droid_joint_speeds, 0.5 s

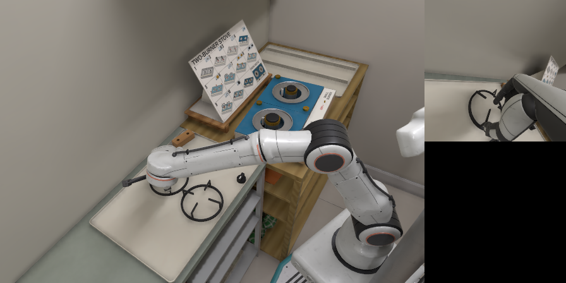R joints -48 25 84 -68 75 70, 612 391 82, 11 -5 -99, 91 -40 12, 32, tips 21 29 177, 22 104 178, 9 61 105, -14 57 93, -30 55 84. Torso joints 353. Base. Camera -77 595 942, 60 -36 -71, -58 -81 -8

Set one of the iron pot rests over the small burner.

[0.01, 0.00, 0.02, 0.00, -0.02, 0.02, 0.77, 0.000, 0.000, 0.000, 0.000, 0.000, 0.000, 0.000, 0.000, 0.000, 0.000, 0.000, 0.000, 0.000, 0.000, 0.000, 0.000, 0.000, 0.000, 0.000]
